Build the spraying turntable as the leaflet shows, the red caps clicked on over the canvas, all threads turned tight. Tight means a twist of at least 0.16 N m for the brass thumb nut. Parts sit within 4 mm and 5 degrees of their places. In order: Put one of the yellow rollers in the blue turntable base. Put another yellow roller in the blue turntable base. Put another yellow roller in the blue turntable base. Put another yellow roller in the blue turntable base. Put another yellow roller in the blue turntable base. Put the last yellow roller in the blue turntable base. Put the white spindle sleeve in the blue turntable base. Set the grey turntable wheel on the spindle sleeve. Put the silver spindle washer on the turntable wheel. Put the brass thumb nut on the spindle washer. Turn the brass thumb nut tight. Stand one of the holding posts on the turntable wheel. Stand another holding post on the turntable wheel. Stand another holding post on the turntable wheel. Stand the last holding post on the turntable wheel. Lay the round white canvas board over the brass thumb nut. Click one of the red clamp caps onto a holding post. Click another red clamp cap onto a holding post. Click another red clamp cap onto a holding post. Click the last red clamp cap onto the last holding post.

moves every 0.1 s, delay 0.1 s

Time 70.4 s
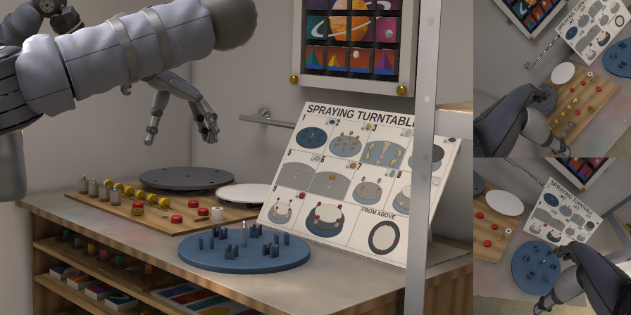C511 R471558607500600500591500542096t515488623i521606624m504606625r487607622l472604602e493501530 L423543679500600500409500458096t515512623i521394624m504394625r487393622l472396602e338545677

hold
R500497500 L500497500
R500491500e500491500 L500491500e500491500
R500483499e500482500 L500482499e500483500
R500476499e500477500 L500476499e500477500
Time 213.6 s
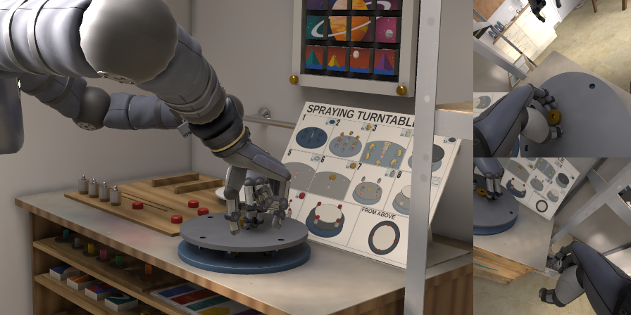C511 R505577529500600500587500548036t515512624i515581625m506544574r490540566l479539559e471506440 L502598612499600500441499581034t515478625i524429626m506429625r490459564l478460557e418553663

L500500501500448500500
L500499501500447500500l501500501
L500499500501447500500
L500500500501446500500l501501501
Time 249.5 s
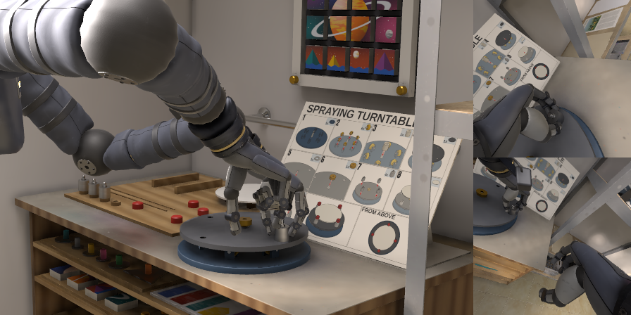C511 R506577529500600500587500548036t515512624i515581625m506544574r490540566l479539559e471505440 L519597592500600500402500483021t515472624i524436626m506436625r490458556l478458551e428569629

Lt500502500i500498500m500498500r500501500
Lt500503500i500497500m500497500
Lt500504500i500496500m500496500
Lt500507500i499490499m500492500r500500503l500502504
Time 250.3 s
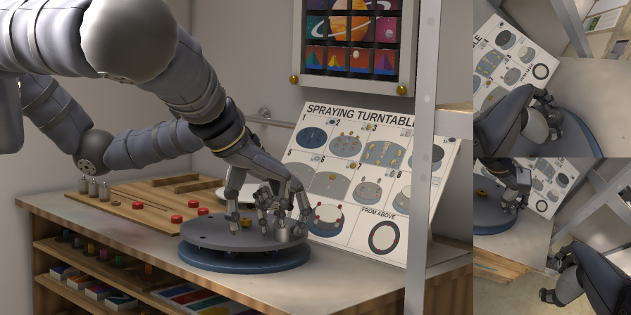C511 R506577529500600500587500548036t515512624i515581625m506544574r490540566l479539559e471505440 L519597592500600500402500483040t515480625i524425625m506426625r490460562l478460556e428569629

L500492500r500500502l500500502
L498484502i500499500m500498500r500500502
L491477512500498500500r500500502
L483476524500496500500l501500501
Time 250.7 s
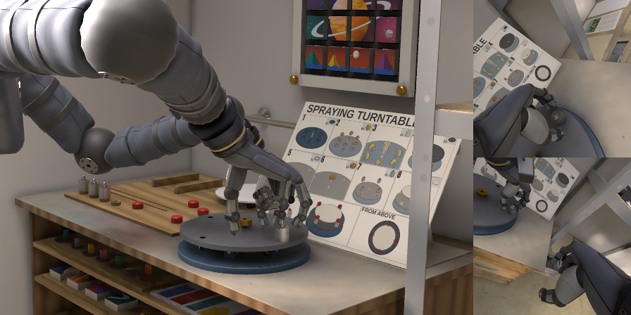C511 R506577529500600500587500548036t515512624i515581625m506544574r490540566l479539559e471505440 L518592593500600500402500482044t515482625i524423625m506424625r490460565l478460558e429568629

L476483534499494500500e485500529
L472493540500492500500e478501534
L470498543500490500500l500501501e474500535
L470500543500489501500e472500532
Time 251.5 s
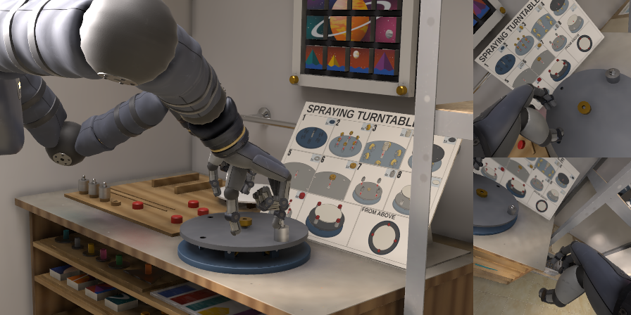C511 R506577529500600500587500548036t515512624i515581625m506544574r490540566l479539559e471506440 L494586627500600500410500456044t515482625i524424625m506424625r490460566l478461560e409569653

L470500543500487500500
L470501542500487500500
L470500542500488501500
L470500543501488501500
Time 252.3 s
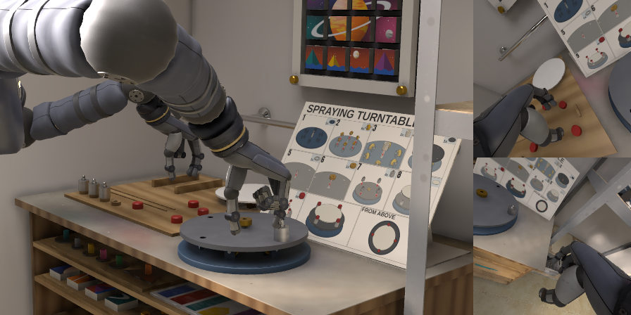C511 R506577529500600500587500548036t515512624i515581625m506544574r490540566l479539559e471506440 L467586665500600500433500426044t515482625i524424625m506424625r490460566l478461560e378563669

L467500539500488500500
L464500537501488500500
L461500534501489500500e462485502
L459500532500489500500e462487498
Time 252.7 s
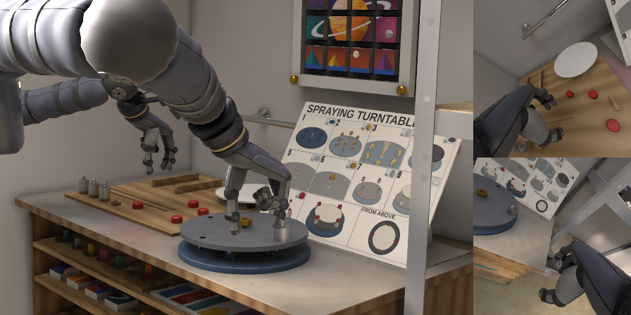C511 R506577529500600500587500548036t515512624i515581625m506544574r490540566l479539559e471506440 L452586682500600500448500415044t515482625i524424625m506424625r490460566l478461560e362555673

L459500531500490501500e462488495
L458500531500491501500
L458501530500491500500
L458504529500493500500
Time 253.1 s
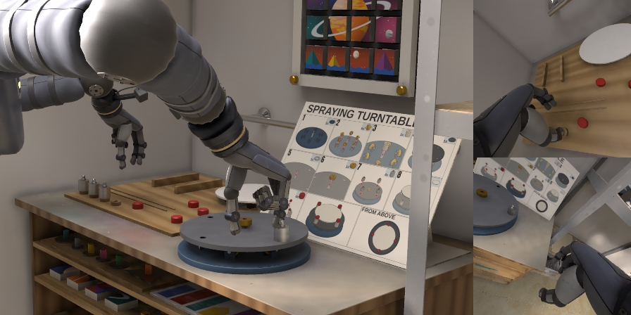C511 R506577529500600500587500548036t515512624i515581625m506544574r490540566l479539559e471506440 L433586696500600499461500408044t515482625i524424625m506424625r490460566l478461560e345550670

L463512526501496501500
L470521522
L483522513
L495519504
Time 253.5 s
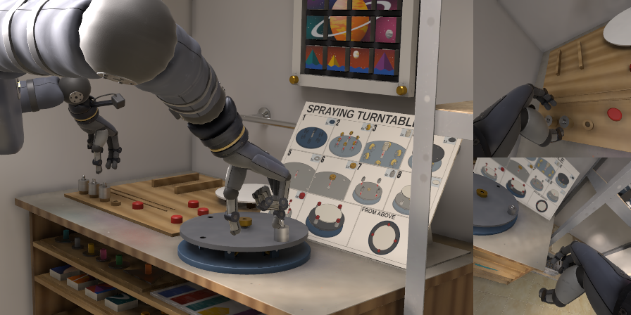C511 R505577529500600500587500548036t515512624i515581625m506544574r490540566l479539559e471506440 L418593706500600500466500406044t515482625i524424625m506424625r490460566l478461560e333552661

L500511500
hold
L500500499
hold
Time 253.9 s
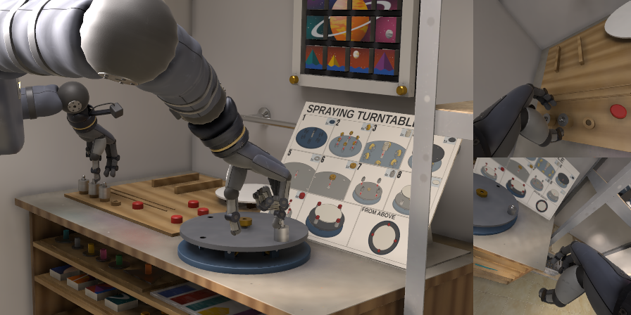C511 R506577529500600500587500548036t515512624i515581625m506544574r490540566l479539559e471506440 L418596706500600500466500406044t515482625i524424625m506424625r490460566l478461560e332553659

L500501500t500499500
L501505499t501495499i500502500m500502499l500500499
L501510497t500499500m500502500l501500500e500501499
L501515497t500496500i500502500m500502500e500502498
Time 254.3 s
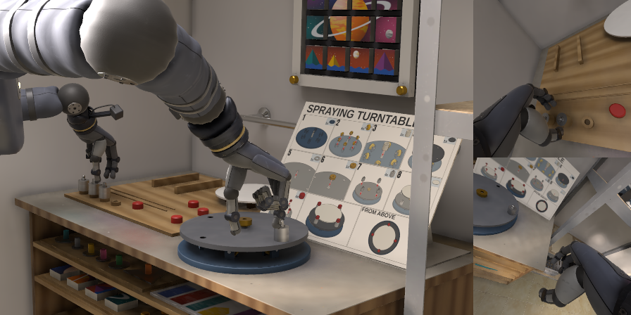C511 R506577529500600500587500548036t515512624i515581625m506544574r490540566l479539559e471506440 L418598706500600500466500406040t515480624i524425625m506424625r490460566l478461559e332554659

L500518498t500501500
L500515499t500501500
L500510500
L501505500
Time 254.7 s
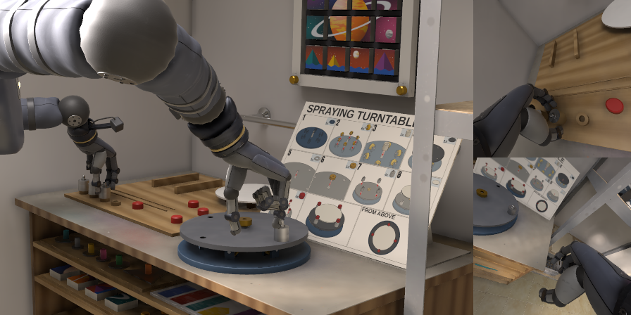C511 R506577529500600500587500548036t515512624i515581625m506544574r490540566l479539559e471506440 L418605705500600500466500406039t515480624i524426625m506426625r490460566l479461560e332555658

hold
hold
Lt500496500i500504500m500504500
Lt500495500i500505500m500505500
Li500505500
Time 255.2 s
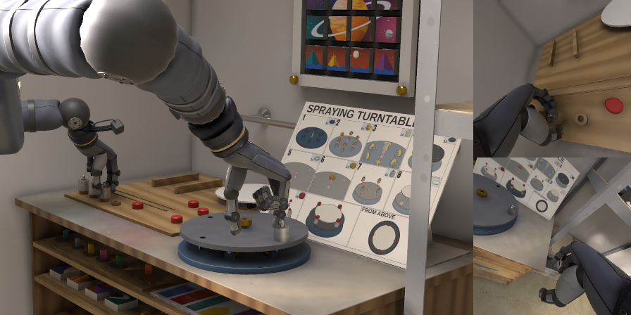C511 R506577529500600500587500548036t515512624i515581625m506544574r490540566l479539559e471506440 L419605705500600500466500406036t515479624i524428625m506428625r490460566l479461560e333556657

Lt500496500i500505500m500505500
Lt500496500i500505500m500505500
Lt500496500i500505500m500505500
Lt500496500i500505500m500505500
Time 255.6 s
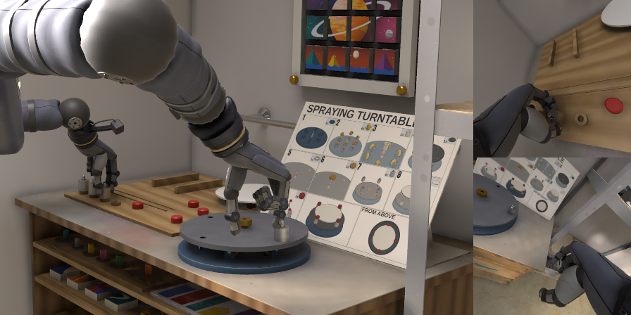C511 R506577529500600500587500548036t515512624i515581625m506544574r490540566l479539559e471506440 L419605705500600500466500406025t515474624i524434625m506434625r490460566l479461560e333556657

Lt500501500i500500499m500505500
Lt500496499i500502499m500501499
Lt501491498i499504499m500502499r500500498l500499498
L500499499t501490498r500500497l500500497
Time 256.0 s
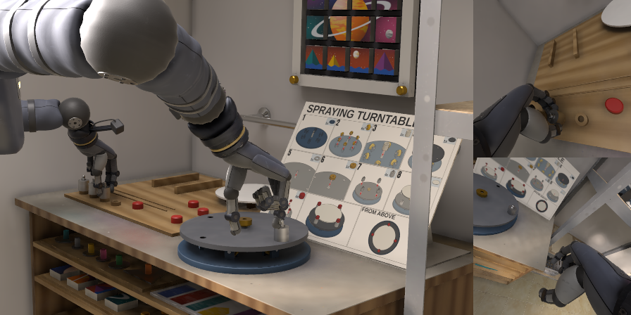C511 R506577529500600500587500548036t515512624i515581625m506544574r490540566l479539559e471506440 L419605705500600500466500406023t515474625i524435625m506436625r490460566l479461560e333556658

L500492500m500504499
L500483500i499505499m500504498r500500497l501500497
L501470499500502500500r500500497
L503460497500504500500t501491498i499506499m500505498l501499498e498485511
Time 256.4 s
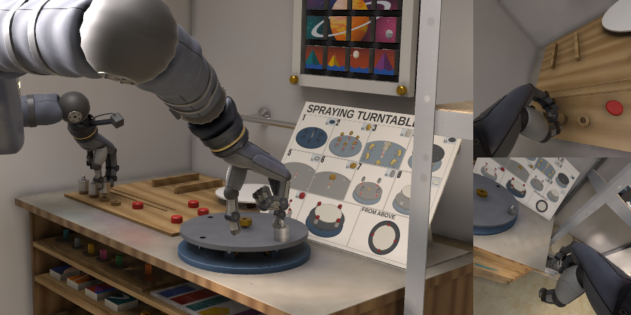C511 R506577529500600500587500548036t515512624i515581625m506544574r490540566l479539559e471506440 L419600705500600500465500406022t515472624i524435626m506436625r490460562l479461556e332555658

L512458490500507500500t501490497i499506498r500500497l500500498e503483516
L523463483500510500500t501488497i499507498m500505498l500500498
L533476477500511500500r500499497l500500498
L539489472499511500500l500499498
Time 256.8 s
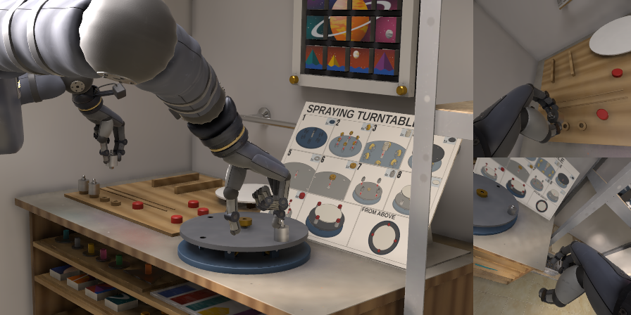C511 R505577529500600500587500548036t515512624i515581625m506544574r490540566l479539559e471506440 L426583700500600500454501411021t515472624i523436625m506436625r490460559l479461553e334549664

L541496470499512500500r500499498
L541499469500513500500
L541500469500513500500
L541500469499513499500r499499499l500499499
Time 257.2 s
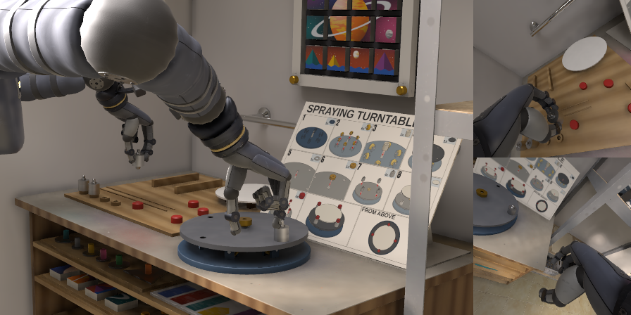C511 R506577529500600500588500548036t515512624i515581625m506544574r490540566l479539559e471506440 L444582687499600500439500421021t515472624i523436625m506436625r490459557l479460552e347544675

L542500469499513499500
L542500469500513499500
L542500468500514499500
L542500469500514500500
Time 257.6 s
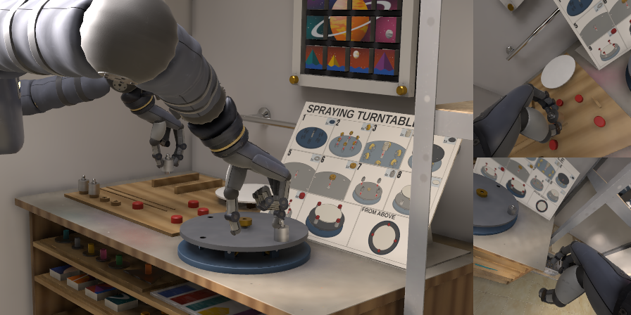C511 R506577529500600500587500548036t515512624i515581625m506544574r490540566l479539559e471506440 L460582675500600500426500433021t515472624i523436625m506436625r490458556l478459551e364550677

L542499469499514499500
L541499469499513499500
L541500469500513499500
L541500469500513499500
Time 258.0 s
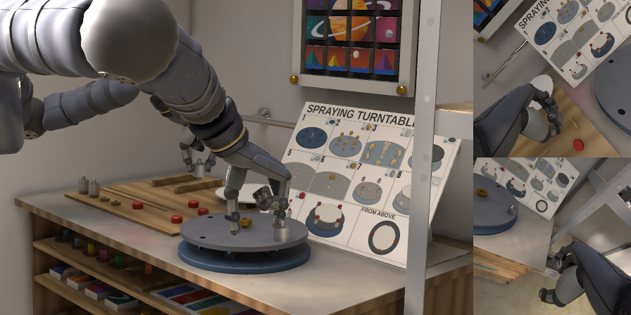C511 R506577529500600500587500548036t515512624i515581625m506544574r490540566l479539559e471506440 L480582659500600500412500452021t515472624i523436625m506436625r490458556l478459551e383558672

L541499469500512500500
L541499469500512500500
L541500469500512499500
L540500469500511499500
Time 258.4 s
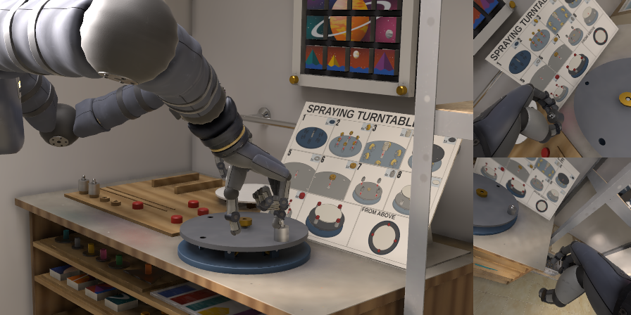C511 R506577529500600500588500548036t515512624i515581625m506544574r490540566l479539559e471506440 L499582646499600500405499469021t515472624i523436625m506436625r490458556l478459551e402561665

L540501469500509499500
L539504470500507499500
L534514475500504500500
L526522481
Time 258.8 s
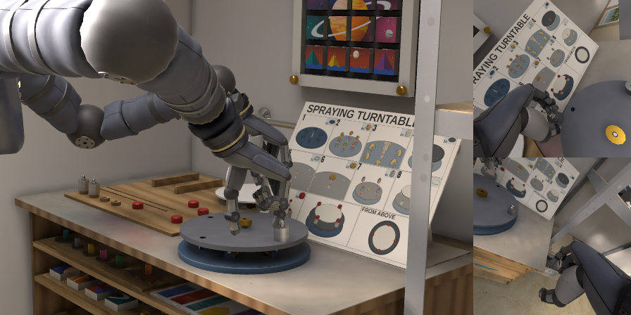C511 R506577529500600500587500548036t515512624i515581625m506544574r490540566l479539559e471506440 L516583632500600500402500482021t515472624i523436625m506436625r490458556l478459551e419560656

L514523490499500499500
L503520497
L499512500500500499500
hold
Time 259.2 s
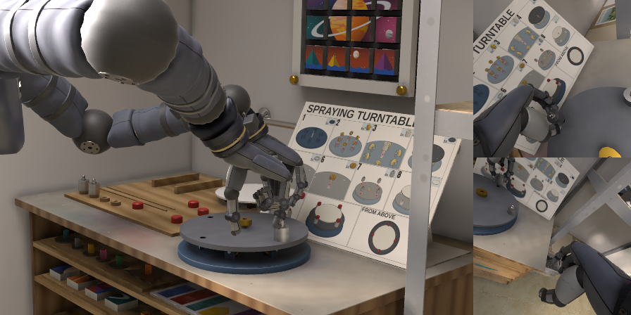C511 R506577529500600500587500548036t515512624i515581625m506544574r490540566l479539559e471506440 L522593628500600500402499483021t515472624i523436625m506436625r490458556l478459551e423562649

hold
hold
L499503501
L498507501
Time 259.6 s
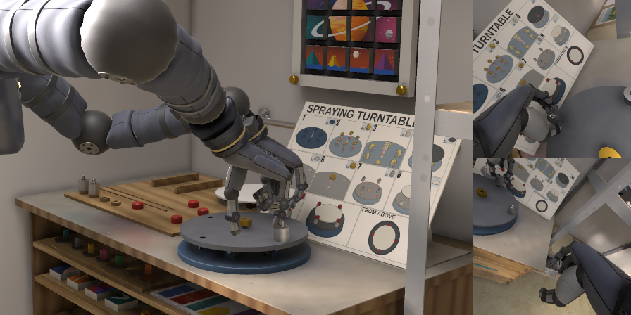C511 R506577529500600500587500548036t515512624i515581625m506544574r490540566l479539559e471506440 L522593628500600500402500483021t515472624i523436625m506436625r490458556l478459551e423562649

L498509501
L500509500
hold
L500501499
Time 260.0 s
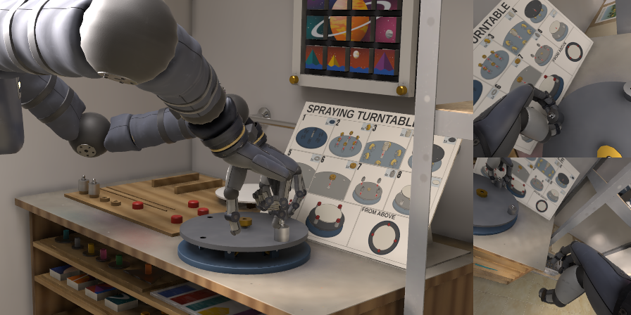C511 R506577529500600500587500548036t515512624i515581625m506544574r490540566l479539559e471506440 L521597629500600500402500483021t515472624i523436625m506436625r490458556l478459551e422563649

hold
hold
Lt501489497i500506498r500499500
Lt500495499i500503499m500502499
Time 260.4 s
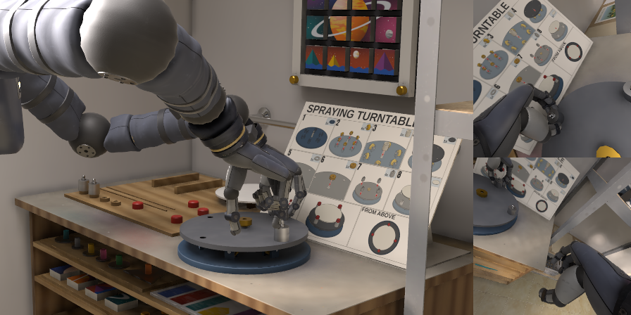C511 R506577529500600500587500548036t515512624i515581625m506544574r490540566l479539559e471506440 L521597629500600500402500483021t515472624i524436625m506436625r490458556l478459551e422564649

Lt500501500i499500500m500499500r500501500
Lt500502500i499498500m500498500r500501500
Lt500503500i500497500m500497500
Lt500503500i500496500m500496500
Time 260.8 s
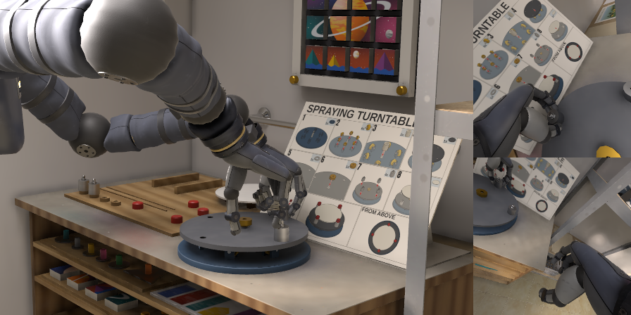C511 R506577529500600500587500548036t515512624i515581625m506544574r490540566l479539559e471506440 L521597629500600500402500483025t515474624i523434625m506434625r490459556l478459551e422564649

Lt500507500i500492500m500492500r500501502l500501501
Lt500505500r500501503l501502505
Lr500501507l500501504
Ll500501503
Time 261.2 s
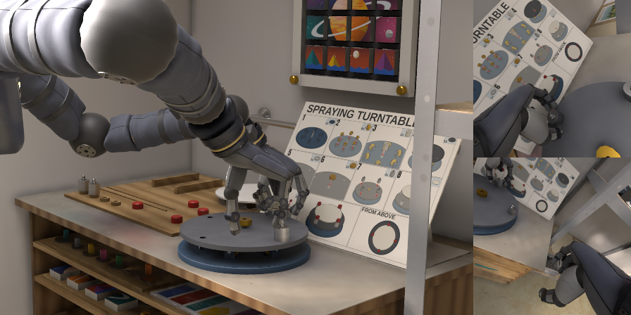C511 R506577529500600500587500548036t515512624i515581625m506544574r490540566l479539559e471506440 L521597629500600500402500483039t515480624i523426625m506426625r490460559l478460554e422564649

Lr500500504l500500502
L500495500t501502500i500498500m500498500r500500502
L499487501r500500502l501500502
L493479506500498500500t500502500r500500502
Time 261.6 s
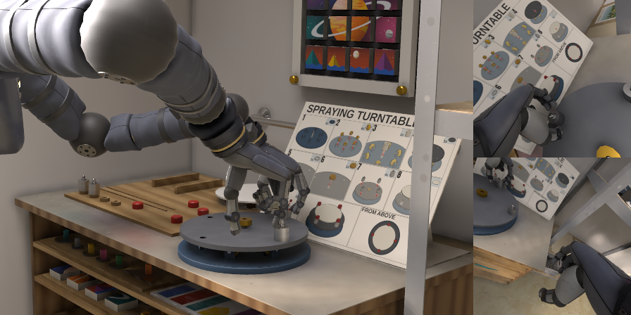C511 R506577529500600500587500548036t515512624i515581625m506544574r490540566l479539559e471506440 L521595629500600500402500483041t515481624i523425625m506425625r490460564l478460556e422563649

L482475514500496500500l500500502e490494517
L471480522500493500500l500500502
L463490529500489500500
L460497532500487501500
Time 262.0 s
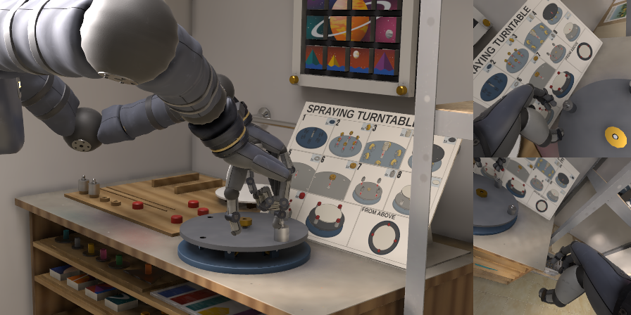C511 R506577529500600500587500548036t515512624i515581625m506544574r490540566l479539559e471505440 L512586636501600500403501474044t515483624i523424625m506424625r490460566l478461559e417562655

L459499532500486501500
L459500532500486500500
L459501532500485500500
L459501532500484501500
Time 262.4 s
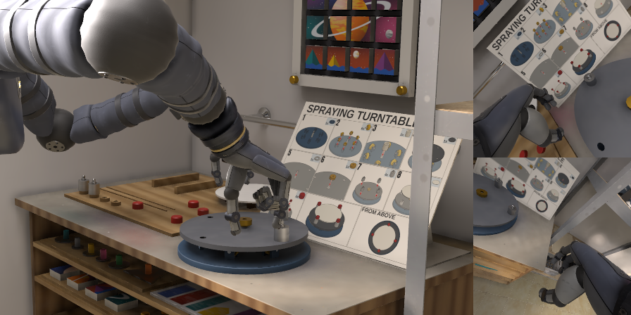C511 R506577529500600500587500548036t515512624i515581625m506544574r490540566l479539559e471505440 L496586648501600500410501457044t515483624i523424625m506424625r490460566l478461559e401563663

L459500532500484501500
L459500532500484501500e463492515
L459500532500483501500e464489514
L459500532500483500500
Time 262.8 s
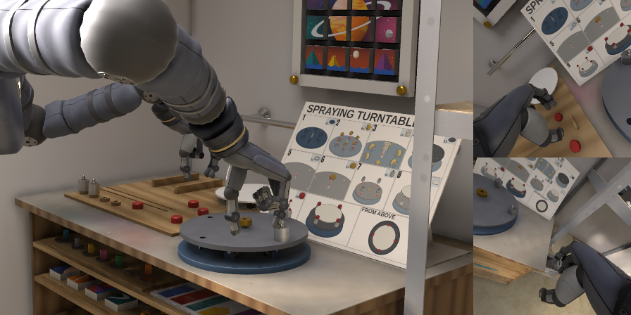C511 R506577529500600500587500548036t515512624i515581625m506544574r490540566l479539559e471506440 L478586662500600500423500436044t515483624i523424625m506424625r490460566l478461559e384562669

L460500532500483500500
L460500532500483501500
L459500532500483501500
L459500532500483501500
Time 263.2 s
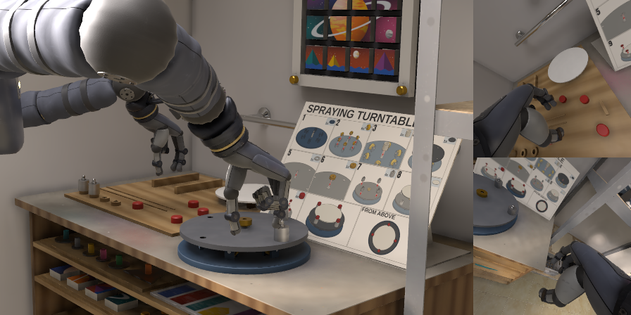C511 R506577529500600500587500548036t515512624i515581625m506544574r490540566l479539559e471506440 L458586678500600500445500416044t515483624i523424625m506424625r490460566l478461559e368556674

L459501532500484501500
L459500532500485500500
L459500531500485500500
L460500531501485501500
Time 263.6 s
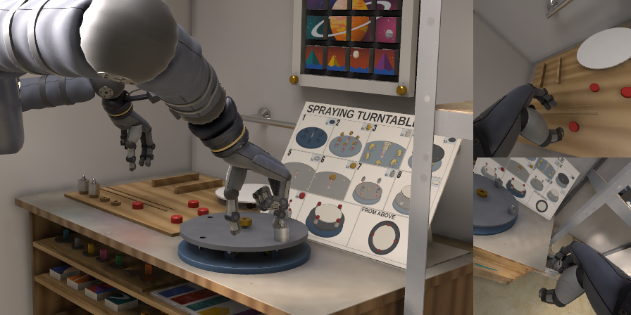C511 R506577529500600500587500548036t515512624i515581625m506544574r490540566l479539559e471506440 L442586691501600499464500407044t515483624i523424625m506424625r490460566l478461559e352548675

L459500532501486501500
L459501532500488501500
L459503532500489501500
L463509529500492500500e479504483
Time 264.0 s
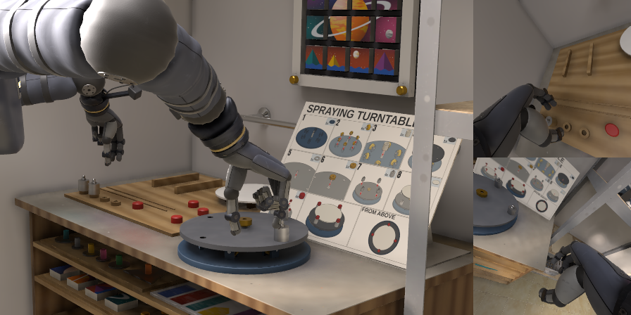C511 R506577529500600500587500548036t515512624i515581625m506544574r490540566l479539559e471506440 L424586705500600500484500401044t515483624i523424625m506424625r490460566l478461559e339547669

L468518525
L479522516
L491521507
L498514501
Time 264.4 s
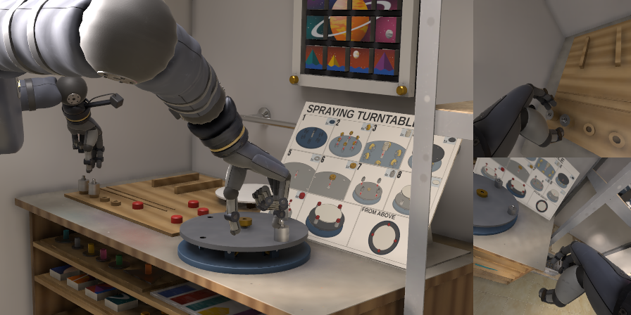C511 R505577529500600500587500548036t515512624i515581625m506544574r490540566l479539559e471505440 L410594715501600499491499400044t515483624i523424625m506424625r490460566l478461559e331549662

L500506499
hold
hold
L502504499t500499500i500501500
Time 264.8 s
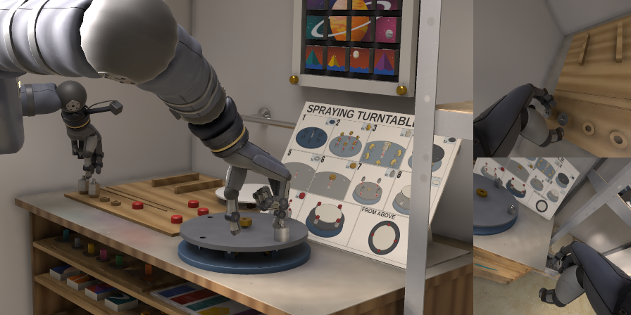C511 R506577529500600500587500548036t515512624i515581625m506544574r490540566l479539559e471505440 L409597715500600500491500400044t515483624i523424625m506424625r490460566l478461559e331550661

L503510498t500494500i500503500m500502500r500500499
L503515498t500498500i500502500r500500501
L502517499t500496500i500502500m500502500r500499500e502503500
L501514500t500502500i500499500r500500501e501502500
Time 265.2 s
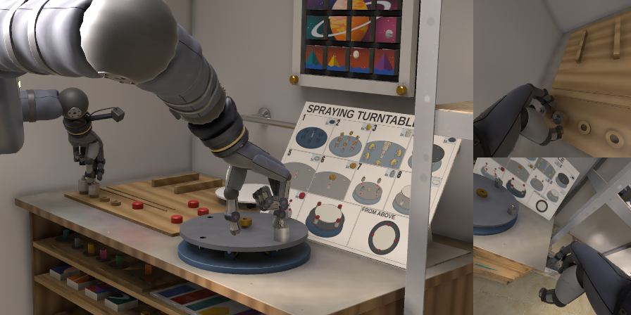C511 R506577529500600500587500548036t515512624i515581625m506544574r490540566l479539559e471505440 L411601715500600500491500400039t515479624i523426625m506426625r490460566l478461559e332552661

L500510500i500499500e501502499
L500505500t500502500
L499502499
hold
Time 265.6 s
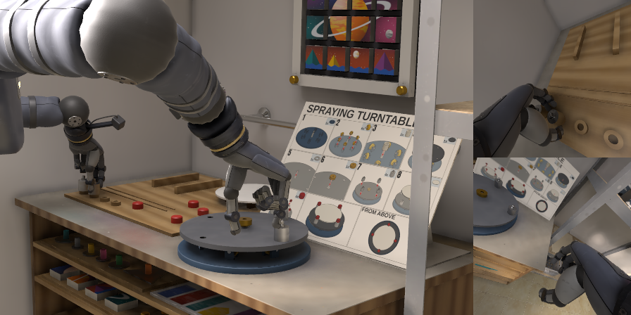C511 R506577529500600500587500548036t515512624i515581625m506544574r490540566l479539559e471506440 L411605715500600500491500400040t515481624i523425625m506426625r490460566l478461559e333552660

Lt500495500i500504500m500504500
Li500505500m500505500
Lt500495500i500505500m500505500
Lt500495500i500505500m500505500
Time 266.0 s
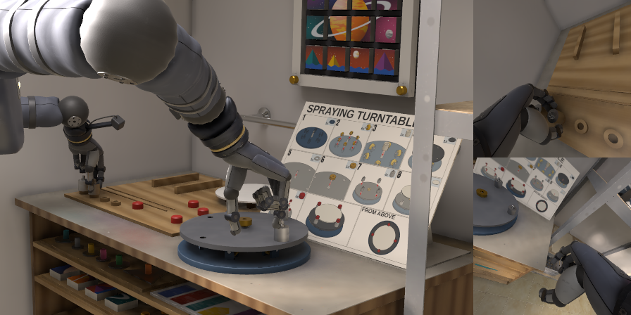C511 R506577529500600500587500548036t515512624i515581625m506544574r490540566l479539559e471506440 L410605715500600500491500400032t515477624i523429625m506430625r490460566l478461559e332553660

Lt500496500i500505500m500505500
Lt500496500i500505500m500505500
Lt500495500i500505500m500505500
Lt500498500i500501500m500501500
Lt500493498i500502499m500502499r500500498
